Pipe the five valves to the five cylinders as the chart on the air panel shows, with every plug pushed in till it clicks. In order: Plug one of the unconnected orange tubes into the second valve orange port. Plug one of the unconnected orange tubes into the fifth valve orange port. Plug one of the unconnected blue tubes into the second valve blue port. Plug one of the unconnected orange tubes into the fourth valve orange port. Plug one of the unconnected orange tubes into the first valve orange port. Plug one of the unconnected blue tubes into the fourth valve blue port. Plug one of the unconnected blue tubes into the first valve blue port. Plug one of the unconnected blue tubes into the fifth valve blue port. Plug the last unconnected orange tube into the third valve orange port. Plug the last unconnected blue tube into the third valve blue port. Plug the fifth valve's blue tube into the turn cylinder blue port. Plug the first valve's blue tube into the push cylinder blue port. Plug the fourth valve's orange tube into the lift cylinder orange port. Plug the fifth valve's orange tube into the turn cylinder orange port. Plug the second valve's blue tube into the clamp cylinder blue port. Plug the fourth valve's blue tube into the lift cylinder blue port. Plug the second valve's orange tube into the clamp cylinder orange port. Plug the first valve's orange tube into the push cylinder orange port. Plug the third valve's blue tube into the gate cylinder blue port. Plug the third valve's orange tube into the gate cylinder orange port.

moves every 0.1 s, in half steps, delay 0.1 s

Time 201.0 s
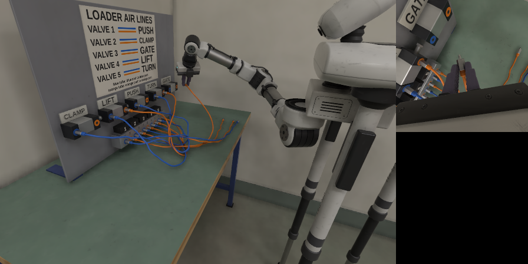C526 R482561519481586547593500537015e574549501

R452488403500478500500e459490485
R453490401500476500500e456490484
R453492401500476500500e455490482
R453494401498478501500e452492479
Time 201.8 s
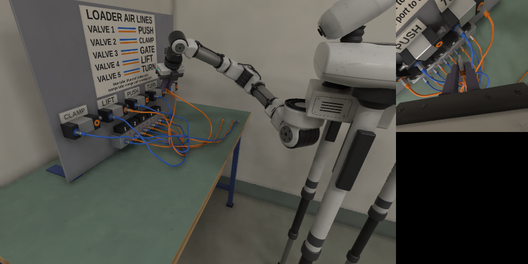C526 R462558477467586538576500565015e554546492

R453502401500478500500e446496467
R452502399498478501500e445494463
R450504400498478501500e445496458
R451506401500476500500e443498455
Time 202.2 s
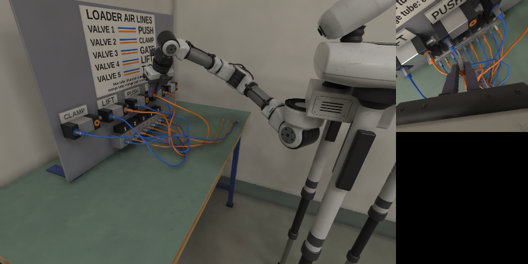C526 R451559456462587532564500577015e542544484

R451506401500476500500e444500452
R449506402500478500500e445500448
R447510403500478500500e446504445
R445514404499478503500e448506444
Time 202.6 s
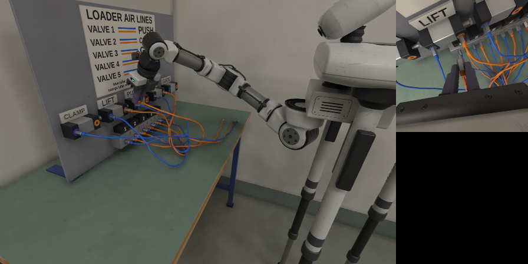C526 R440560436457587525550499586015e530544473

R444522411499478503500e450512445
R442530421500482500500e454514444
R444538435500488500500
R449540452
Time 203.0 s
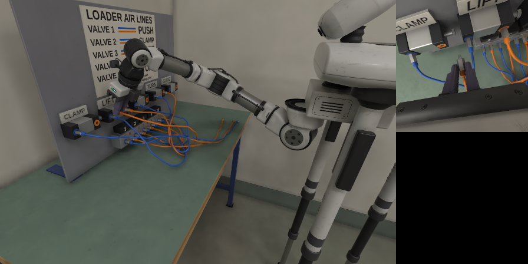C526 R428566419455587519539500592015e520547461

R460538474
R471532489
R484522498
R494510501
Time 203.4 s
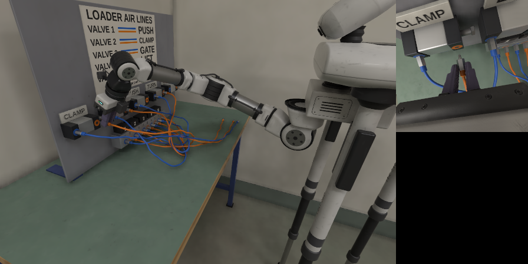C526 R421573415454587519538500592015e516551456

hold
hold
R494500502
R486498504
R485500505
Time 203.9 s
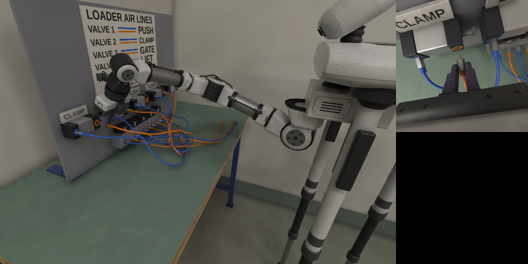C526 R420573416454587519538500592015e515551455

R487500506
R489500505
R489500505
R487502506
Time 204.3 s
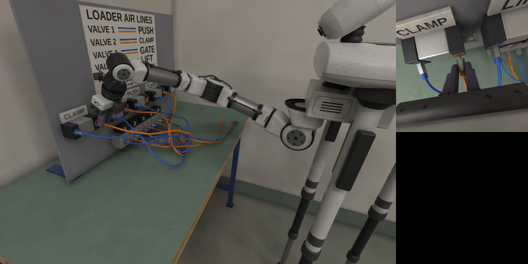C526 R418573416454587519538500592015e514552454

R485502506
R483504507
R482504508
hold
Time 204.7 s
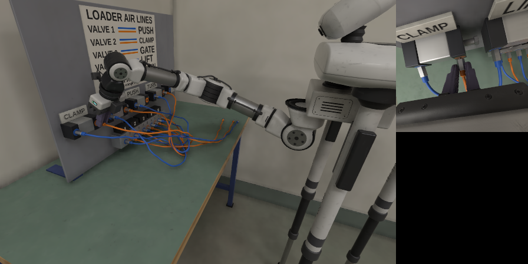C526 R416573417455587519538500592015e514552452

R489504505
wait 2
R496502502
R502502499e507494510
R504500498
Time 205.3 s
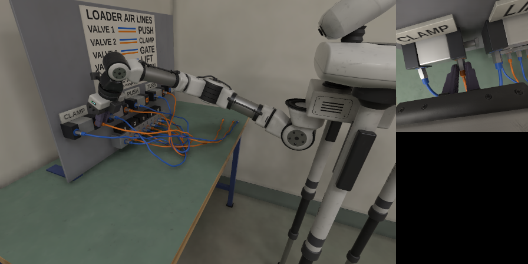C526 R416573417454587519538500592015e514552453

hold
hold
R502500499500500500514
R502500499500500500508
hold
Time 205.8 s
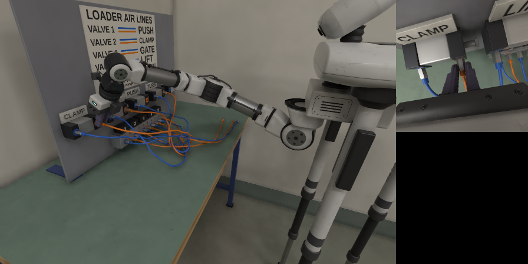C526 R416573417453586519538500592015e514551453

hold
R504492500
R509476500
R523462508
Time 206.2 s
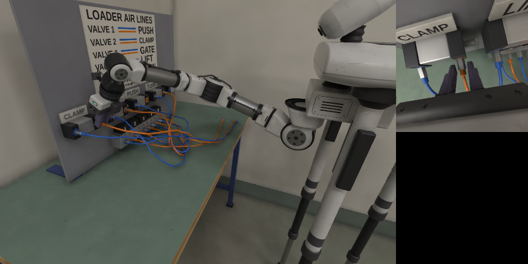C526 R417572417454586519538500592023e515550453

R542454517
R563456529499502498500
R579466542499508498500e549474562
R588478553500514500500
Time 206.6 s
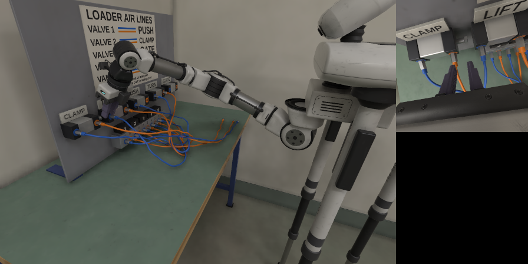C526 R427563421454587519539500592023e522546463

R593486560500520500500
R590492566499522498500
R586496572499524498500e559496562
R583498575499524498500e562496558
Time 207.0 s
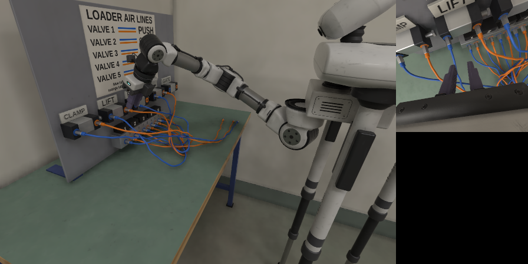C526 R446561434456586526552501586023e534544477

R581498581499524498500e566498557
R577498582499522498500e567502554
R574500586499522498500e567506549
R572500586499524498500e580492544
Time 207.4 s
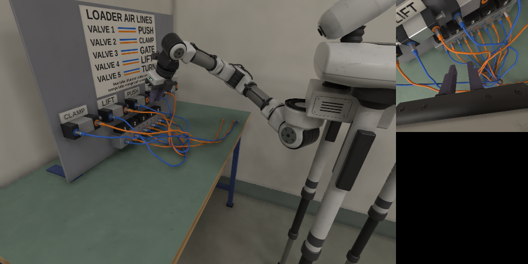C526 R463560450461586532565501576023e548545489

R572500586499524498500e592478536
R572498586502524499500e589484534
R570498587502524499500e579502531
R569500588499522498500e575510528
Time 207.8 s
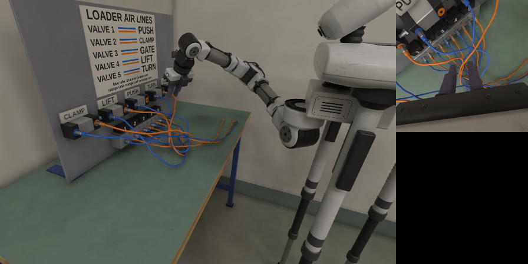C526 R478560469467586539577500564023e567543496

R569500588499522498500e585496520
R569500590500524500500e592482512
R569500588500524500500e586490508
R567502589500522500500e574506509
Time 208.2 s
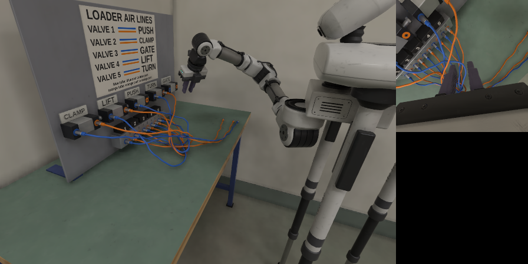C526 R493560487474586543586501550023e585541499

R567504589499522498500e568516510
R567506589500522500500e564516507
R566510587500522500500e563518503
R566516587502522499500e569502494
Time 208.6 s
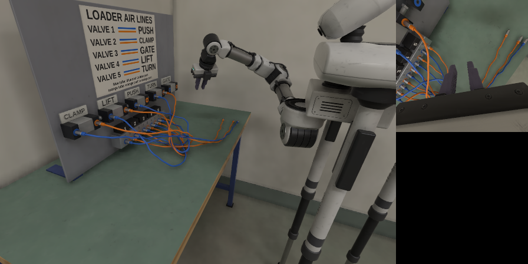C526 R507561506482587546593501536023e599545501

R565522585502524499500e571490487
R567526584500524500500e561498489
R564534581500522500500e553518497
R560546579500522500500e546528500
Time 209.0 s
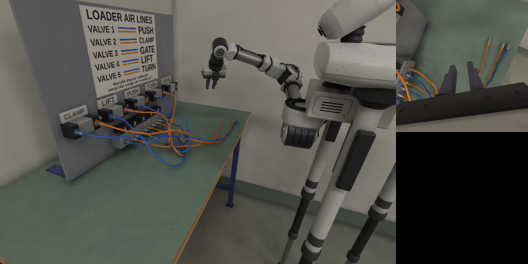C526 R521566524490587549598500519023e613546499

R559554575500522500500e541530500
R556562569500522500500e537532499
R551570563502522499500
R545582554502522499500
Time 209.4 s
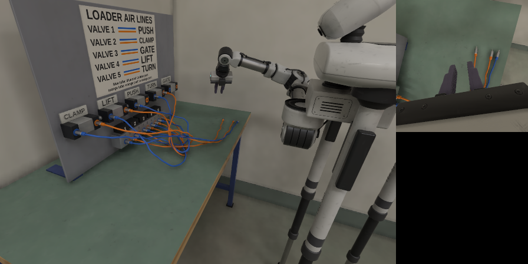C526 R533578539498587550600500503023e621553499

R539590544500522500500
R530590535500522500500e515540504
R524586525500522500500e504532505
R517572514502522499500e496526506
